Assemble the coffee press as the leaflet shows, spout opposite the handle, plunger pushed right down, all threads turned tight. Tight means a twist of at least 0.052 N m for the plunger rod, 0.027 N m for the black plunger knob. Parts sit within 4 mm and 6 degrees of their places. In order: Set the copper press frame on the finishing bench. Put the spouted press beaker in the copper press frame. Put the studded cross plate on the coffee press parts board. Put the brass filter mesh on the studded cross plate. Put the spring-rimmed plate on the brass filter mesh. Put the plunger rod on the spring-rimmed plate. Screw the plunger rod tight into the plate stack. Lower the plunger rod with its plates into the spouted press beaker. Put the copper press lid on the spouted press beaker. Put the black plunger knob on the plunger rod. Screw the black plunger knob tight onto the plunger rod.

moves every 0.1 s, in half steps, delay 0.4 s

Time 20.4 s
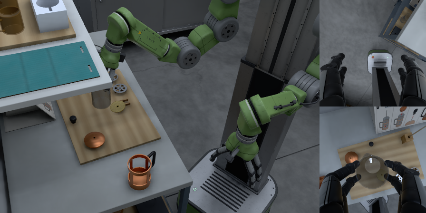C544 R453709500467594494479499598055t519463646i518535646m482536646r482462646e529695532 L566728425498600500425499566126t518574647i518426647m482426647r482574647e623686475

R556494405499482498500
R556496405499482498500
R558498404499484498500
R558500404499484498500
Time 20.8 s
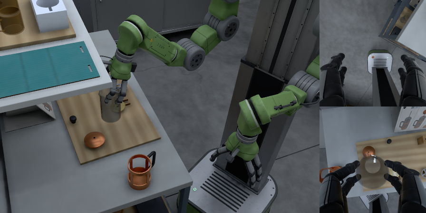C544 R465706479469594490467499595055t519463646i518535646m482536646r482462646e532693524 L566728425498600500425499566126t518574647i518426647m482426647r482574647e623686475

R556500405497484500500
R554500409498484501500
R552500416497484500500
R539498435497488500500
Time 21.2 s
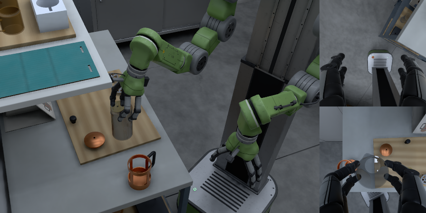C544 R477706458471595487456499590055t519463646i518535646m482536646r482462646e534690515 L566728425498600500425499566126t518574647i518426647m482426647r482574647e623686475

R526498458497492500500
R513498480
R506498495500498500500
hold
